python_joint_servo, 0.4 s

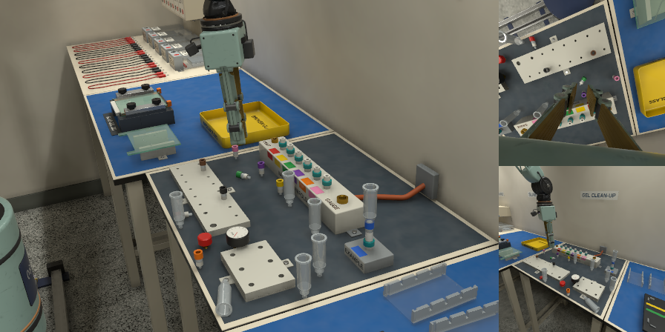R joints 6 21 117 -4 39 24, 665 -83 123, 5 -5 -100, 45 89 -3, 28. Torso joints 21. Base. Camera 307 -1204 600, 29 85 -44, 93 -35 -7
arm.servo_j([0.105, 0.368, 2.042, -0.075, 0.681, 0.424])
arm.gripper.move(0.028)
torso.move(0.021)
base.move(0.000, 0.000, 0.000)

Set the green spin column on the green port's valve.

arm.servo_j([0.091, 0.424, 2.098, -0.130, 0.553, 0.876])
